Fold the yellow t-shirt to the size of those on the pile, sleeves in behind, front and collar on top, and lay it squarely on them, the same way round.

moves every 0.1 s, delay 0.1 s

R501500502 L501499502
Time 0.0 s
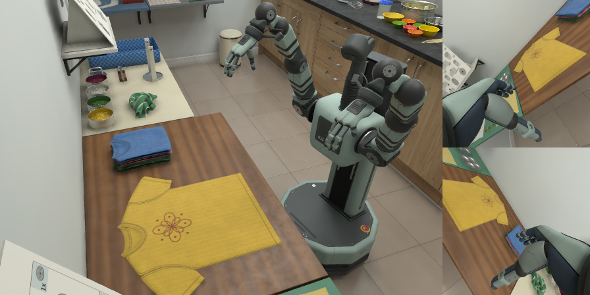C536 R515626530500600500414500449081t513490603i518589604m503590605r489590602e572637576 L579634442499600500586501551081t513510603i518411604m503411605r489410602e636639475

L501500502
R501500501e508492503 Le499497499
Re513485506 Le499493498
Re512483506 L501499501e499492498
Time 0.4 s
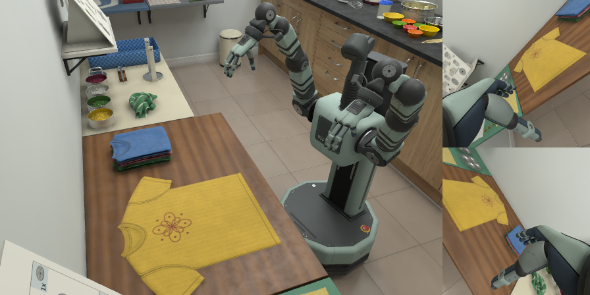C536 R515626530500600500414500449081t513490603i518589604m503590605r489590602e575633577 L579634442499600500586501551081t513510603i518411604m503411605r489410602e636638475

Re508488504 Le499494498
hold
hold
R500499502
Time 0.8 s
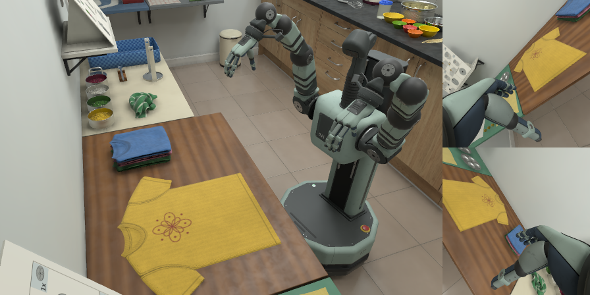C536 R515626530500600501414500449081t513490603i518589604m503590605r489590602e578630578 L579634442499600500586501551081t513510603i518411604m503411605r489410602e636636475

hold
hold
hold
R501499501e500497500 L500497502
R501495501e500494500 L500493502e499494500
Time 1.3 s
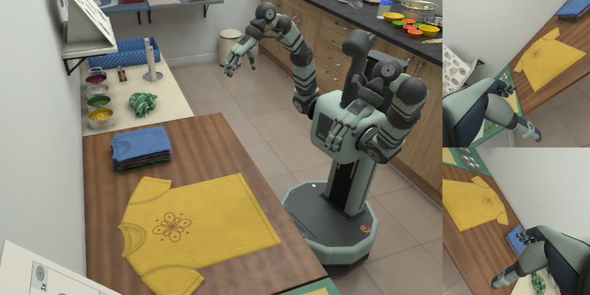C536 R515626530500600501414500449081t513490603i518589604m503590605r489590602e578630578 L579634442499600500586501551081t513510603i518411604m503411605r489410602e636635475

R501489502e499489500 L500489502e499490500
R500484502e499485499 L501484502e499485499
R500479502e498481499 L501480501e498481499
R500476502e496481497 L500476501e498479499
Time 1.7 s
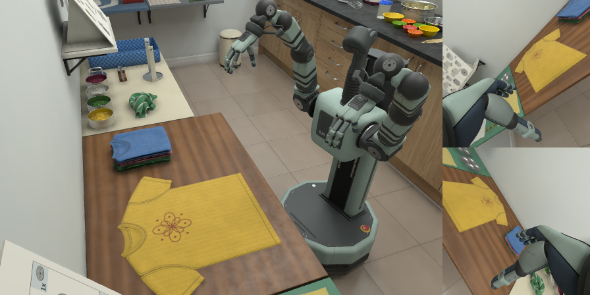C536 R515619530500600501414500449081t513490603i518589604m503590605r489590602e578624578 L579628442499600500586501551081t513510603i518411604m503411605r489410602e636629475

R501472502e491483495 L500472501e498479500
R501475501e494482496 L500474502e498479500
R500477502e496481498 L501476502e499479500
R501478502e498480499 L501478502e499479500
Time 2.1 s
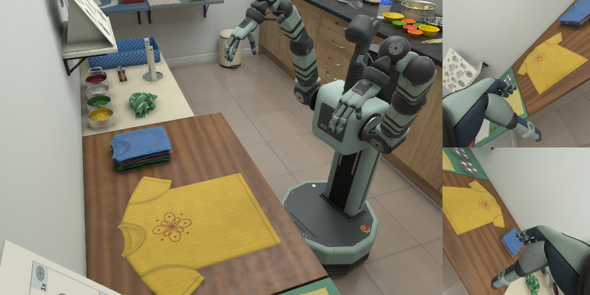C536 R515609530500600501414500449081t513490603i518589604m503590605r489590602e576615577 L579618442499600500586500552081t513510603i518411604m503411605r489410602e636620475

R501478502e498480499 L501477502e499480500
R500480501e500479500 L500479502e498480499
R500480501e499479499 L500479502e498480499
R500478502e498480499 L500478501e499480499
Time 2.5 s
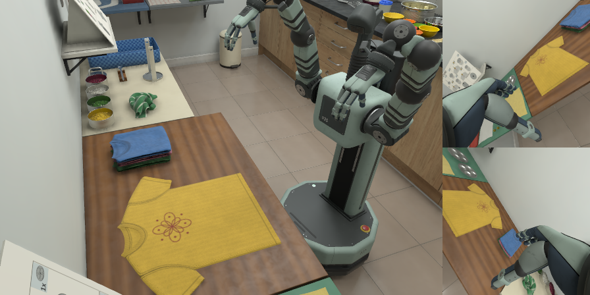C536 R515600530500600501414500449081t513490603i518589604m503590605r489590602e576606577 L579609442499600500586501552081t513510603i518411604m503411605r489410602e636611475

R501479502e499480499 L501478501e499480499
R501479502e499480499 L501478502e499480500
R501480502e500480500 L501479502e499480499
R500479502e498480499 L500479502e498480499
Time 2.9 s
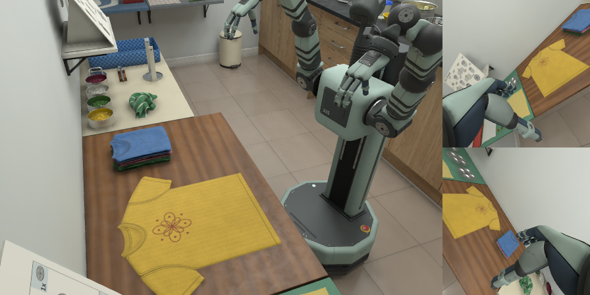C536 R515591530500600501414500449081t513490603i518589604m503590605r489590602e576597577 L579600442499600500586501551081t513510603i518411604m503411605r489410602e636601475

R501478502e498480499 L500479502e498480499
R501479502e499480499 L500479502e499480500
R501480502e499480499 L501479502e499480500
R501479502e498480499 L501478502e499480499
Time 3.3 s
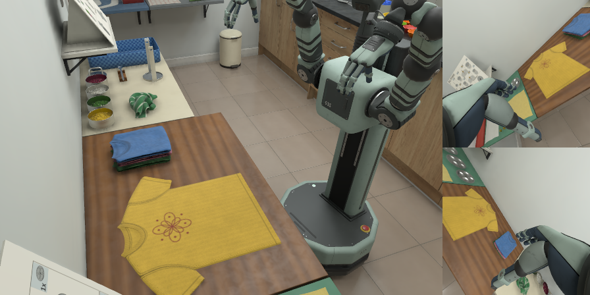C536 R515582530500600501414500449081t513490603i518589604m503590605r489590602e576588577 L579591442499600500586501551081t513510603i518411604m503411605r489410602e636592475

R501479502e499480499 L501478502e498480499
R500479502e499480500 L501479501e498480499
R500480501e499480500 L500479501e498480499
R500480502e500479500 L500480502e498480499
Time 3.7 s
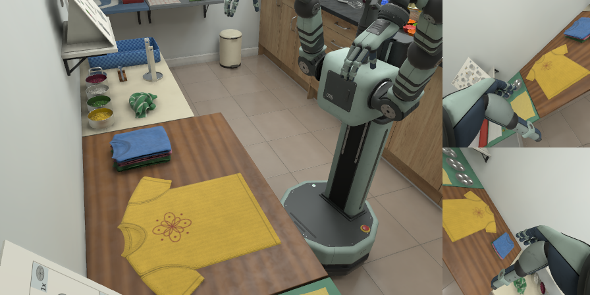C536 R515573530500600501414500449081t513490603i518589604m503590605r489590602e576579577 L579582442499600500586501552081t513510603i518411604m503411605r489410602e636584475

R501483502e504476502 L501483503e499480499
R501487502e505479503 L501487502e499484498
R501493502e502489502 L501492502e498491499
Re499498499
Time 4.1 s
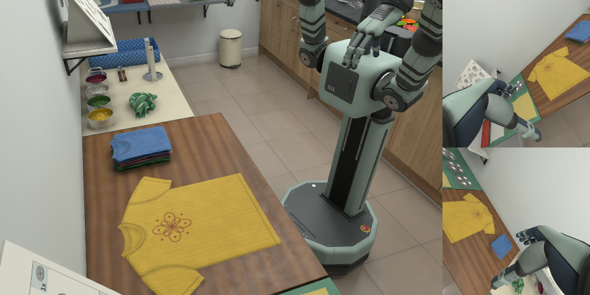C536 R515567530500600501414500449081t513490603i518589604m503590605r489590602e578571579 L579575442499600500586501551081t513510603i518411604m503411605r489410602e636577475

hold
hold
hold
hold
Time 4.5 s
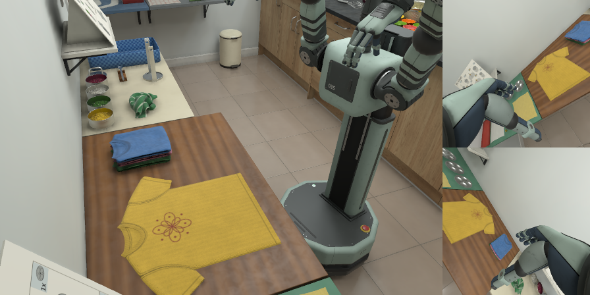C536 R515567530500600501414500449081t513490603i518589604m503590605r489590602e578571579 L579576442499600500586501552081t513510603i518411604m503411605r489410602e636577475

B501500500
B505501502
L500499501 B512503506
B520505509
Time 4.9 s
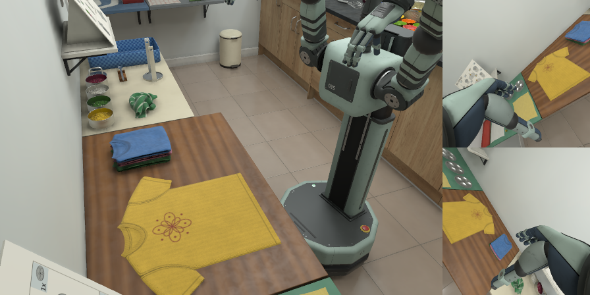C536 R514566529500600500414500448081t513490603i518589604m503590605r489590602e576571576 L579575441499600500586501552081t513510603i518411604m503411605r489410602e635577473

B528507512
B534509515
B540510518
B545511520
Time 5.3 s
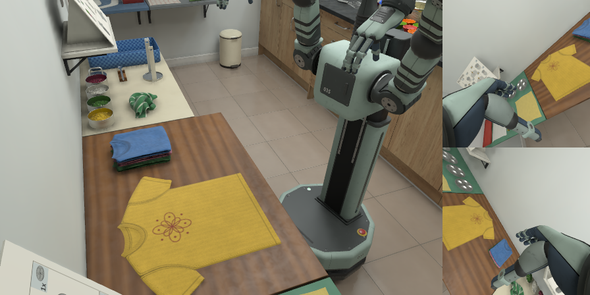C536 R506567515500600500417500445081t513490603i518589604m503590605r489590602e565571563 L574575429499600500583500555081t513510603i518411604m503411605r489410602e629577462

B549513521
R501499502 B552514523
B555515524
B557515525
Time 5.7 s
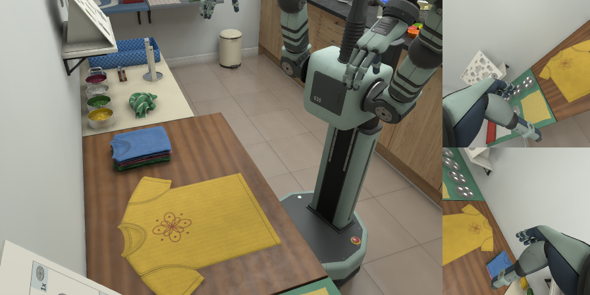C536 R495567490500600500420500439081t513490603i518589604m503590605r489590602e550571542 L569575409499600500580501561081t513510603i518411604m503411605r489410602e621577445

B557515525
B557515526
B555514525
B553514523
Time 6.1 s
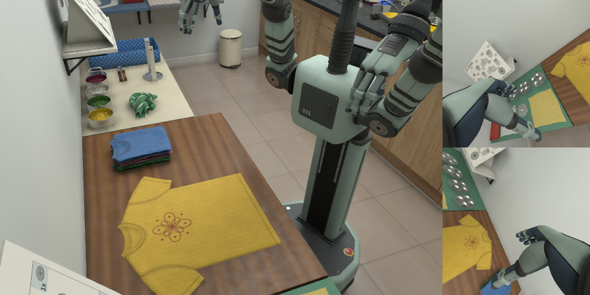C536 R483567457500600501426500433081t513490603i518589604m503590605r489590602e536571517 L563575382499600500574501567081t513510603i518411604m503411605r489410602e613576426

B550513522
B546512520
B541510518
B535509516
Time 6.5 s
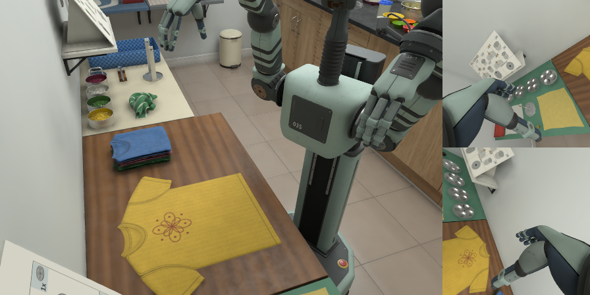C536 R476567432500600501430500429081t513490603i518589604m503590605r489590602e525571496 L561575363499600500570500571081t513510603i518411604m503411605r489410602e608576410

B528507513
B521505509
B515504506
hold
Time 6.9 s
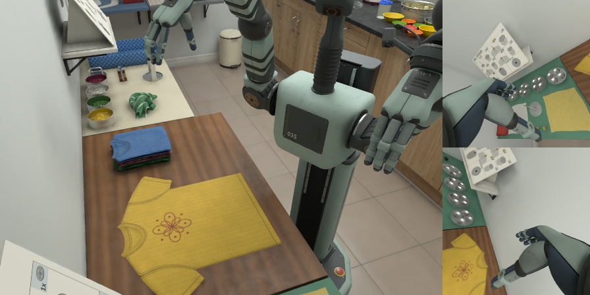C536 R473567421500600501432500426081t513490603i518589604m503590605r489590602e520571485 L560575354499600500568501574081t513510603i518411604m503411605r489410602e606576402

hold
hold
hold
hold
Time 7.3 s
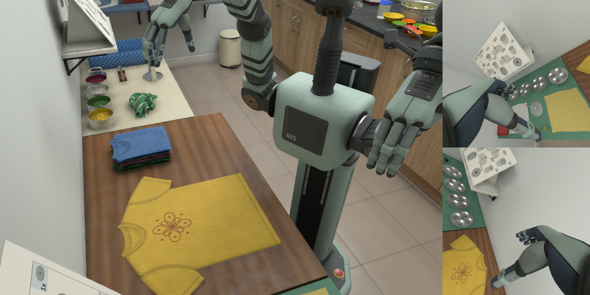C536 R473566421500600500432500426081t513490603i518589604m503590605r489590602e520571485 L560575354499600500568501574081t513510603i518411604m503411605r489410602e606576402

hold
hold
hold
hold
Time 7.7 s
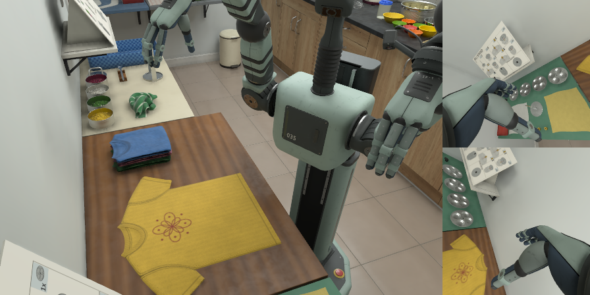C536 R473567420500600501432500426081t513490603i518589604m503590605r489590602e520571484 L560575353499600500568500574081t513510603i518411604m503411605r489410602e605577401

hold
R499501502t500501500i500499500m500499500r500499500 L499500502500502500500t500499500i500501500m500501500r500501500
R498503502t500504501i500496501m500496500r500496500 L498502502500505500500t500496501i500504501m500504500r500504500
R497506503500499500500t500507501i500493501m500492500r500493500 L497505503500507500500t500493501i500507501m500508500r500508500e502499502
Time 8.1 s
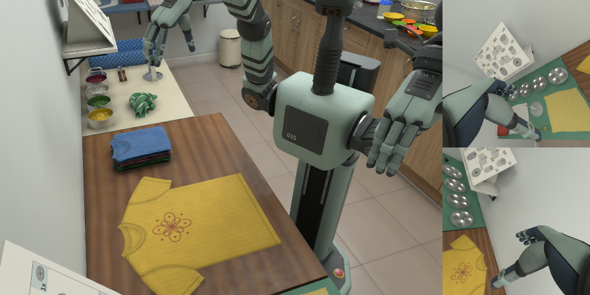C536 R473567420500600500432500426081t513490603i518588605m503589605r489589602e520571485 L560575354499600500569501572081t513510603i518412605m503411605r489410602e606577401

R497507504500498500500t500509501i500491501m500490500r500490500 L497506505500509500500t500491501i500509501m500510500r500510500e503496506
R496510505500498500500t500511500i500490500m500489500r500489500 L496507507500510500500t500489500i500510500m500511500r500511500e503491513
R494513505500498500500t500511500i500489500m500489500r500489500 L495510508500510500500t500489500i500511500m500511500r500511500e500488518
R492516505500497500500t500504500i500498500m500499500r500495500 L494513508500511500500t500496500i500502500m500501500r500505500e497488521
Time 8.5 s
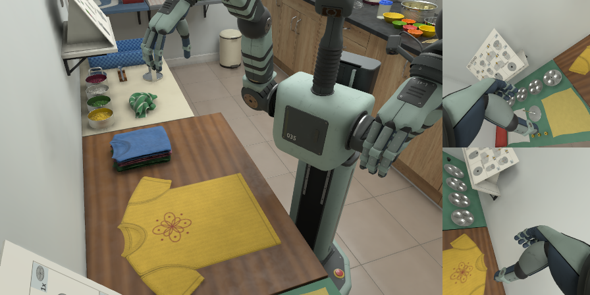C536 R471571421500600501434500425063t513501605i518577605m503577605r490577602e521568490 L558579355500600500578500562063t513499605i518423605m503423605r490422602e607573407

R491518506499497500500t501518499i500490500m500494499r500495500 L492515508500512500500t501482499i500510500m500506500r500505500e494491519
R490521506499497500500t500503500i500498500m500498500r500499500 L491517509500512501500t500497500i500502500m500502500r500502500e492493518
R490522506500496500500t500507500i500497500r500498500 L490519510500513501500t500492500i500504500r500502500e490494516
R490524506500495500500t499495500m500498501r500499500 L490520512500514500500t499505500i500499500m500502500e488495515
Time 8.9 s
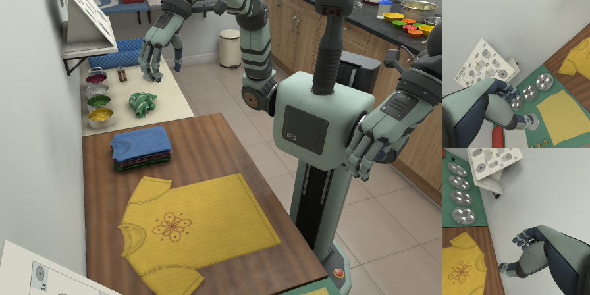C536 R467579423500600500438500422046t513512604i518570606m503572605r490572602e518567497 L554586358499600500588500547046t513488604i518430606m503428605r490428602e604569415

R489526506500495500500m500499500 L489522513500514500500e488495514
R487529507500495500500m500499500 L488524514500514500500m500501500e490497515
R486531507500495500500t500498500 L488526516500514500500e492497513
R487532507499494500500 L487527517500515500500t500501500e493498512
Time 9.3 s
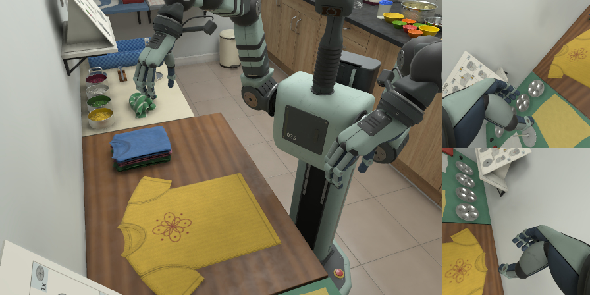C536 R462591425500600501444501417050t512509604i518570606m503571605r490571602e512566506 L549596363500600500596500528049t512491604i518430606m503429605r490428602e600567421

R486533507499494500500 L487529518500515500500e495498510
R486534507500493500500 L486530519500515500500e495499508
R486535507500493500500 L487531521500515500500e492500507
R485536507500493500500 L487531522500516501500e489501506
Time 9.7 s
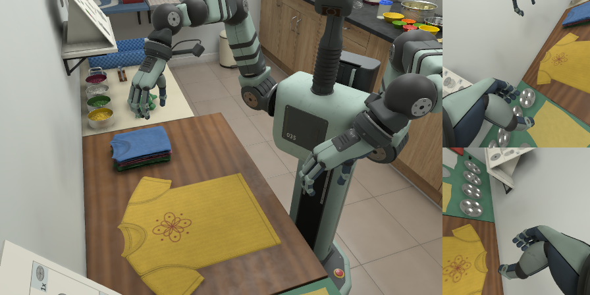C536 R456606427500600500452500412050t512508605i518570606m503571605r490571602e503569512 L543609370500600500600500506049t512492604i518430606m503429605r490428602e597567425

R485536507500493500500 L486532523500516501500e490501505
R485537507500493500500 L486533525500515500500e487502505
R486537507500493500500 L487533527500515500500
R486537507499492500500 L487533528500515500500
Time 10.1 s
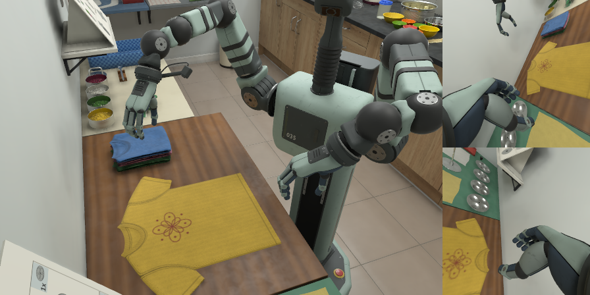C536 R449622430500600501462501408050t512508605i518570606m503571605r490571602e495573516 L537623380500600500599501483049t512492604i518430606m503429605r490428602e591567428

R487537507499492500500 L487534529500515500500e487503503
R487537507500492500500 L488534531500515500500e488503503
R487536506500492501500 L489533532500515500500
R488536505500492501500 L489533532500514500500e483506504
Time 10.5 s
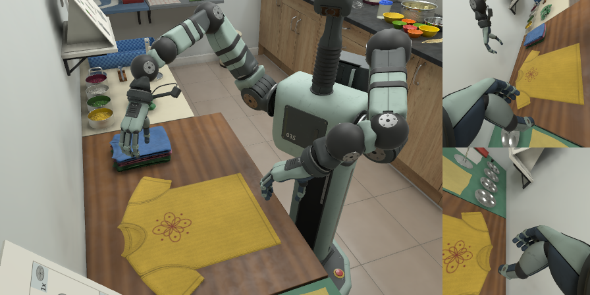C536 R443638433500600500473500404050t512508605i518570606m503571605r490571602e486578517 L531638393500600500592500461049t512492604i518430606m503429605r490428602e585569430

R489535505500492500500 L489533533500514500500e486505502
R489534505500493500500 L490533534500514500500e485506502
R489532504499493500500 L491532535500514500500e489505499
R490532504500492500500 L491531536500513500500e495504494
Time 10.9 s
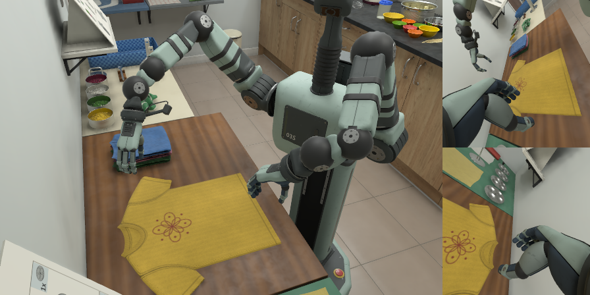C536 R437656435500600500485500401050t512508605i518570606m503571605r490571602e478585516 L525655409500600500581500441049t512492604i518430606m503429605r490428602e579571432

R491531504500492500500 L492530536500513501500e498503490
R492529503500493500500 L493529536500512501500e495504488
R493528503500493500500 L494528536500512500500e491506489
R493527503500493501500 L494527536500511500500e490508487
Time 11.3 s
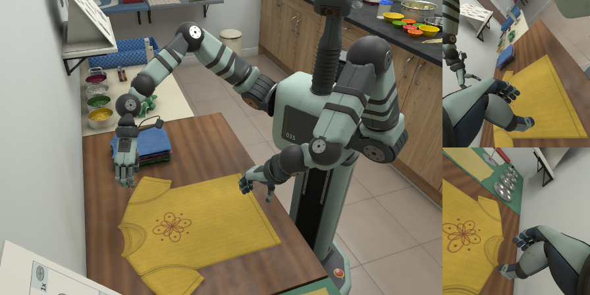C536 R433667436500600500495500400050t512508605i518570606m503571605r490571602e472592514 L522666423500600500570500429049t512492604i518430606m503429605r490428602e577572428

R494526504499493501500 L494527535500511500500e488511488
R494524503499494500500 L495525535500510500500e486512490
R495523502500494500500 L496524534500510500500e484512490
R496521501500494500500 L497522533500509501500e484513488
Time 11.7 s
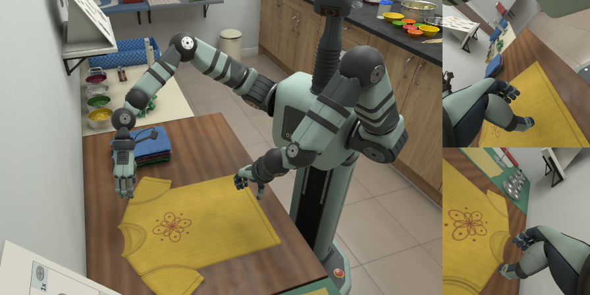C536 R430679438500600500505500400050t512508605i518570606m503571605r490571602e468599511 L519677438501600500558500418049t512492604i518430606m503429605r490428602e572577424

R497519501500494500500 L497521532500509501500e484515489
R497518502500495500500 L498519530500508500500e483516493
R497516502500495500500 L498517529500508500500e483516494
R498514502500495501500 L498516527500507500500e484516493
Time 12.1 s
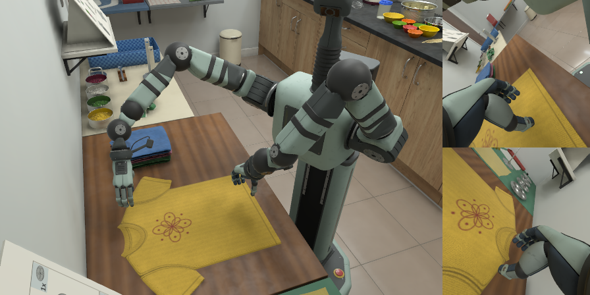C536 R428688438500600500514500401050t512508605i518570606m503571605r490571602e465605509 L517686451500600500547500412049t512492604i518430606m503429605r490428602e565583420

R499513501500496500500 L498515525500506501500e485517494
R499512500500497500500 L499513522500506501500e486516495
R499510500500497500500 L500512520500505500500e487515495
R500508501500497501500 L500510518500504500500e489515494
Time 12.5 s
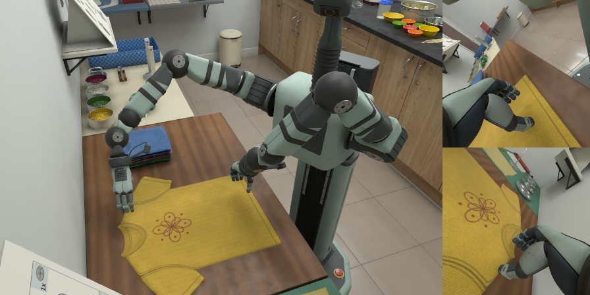C536 R427693438500600500520500402050t512508605i518570606m503571605r490571602e463609507 L516693461500600500538500408049t512492604i518430606m503429605r490428602e559589418

R500507501500497500500 L500508516500504500500e491514493
R500506501500498500500 L501506513500503500500e492512495
R500504500 L501505510500502500500e493510498
R501502500500499500500 L501503506e496508496
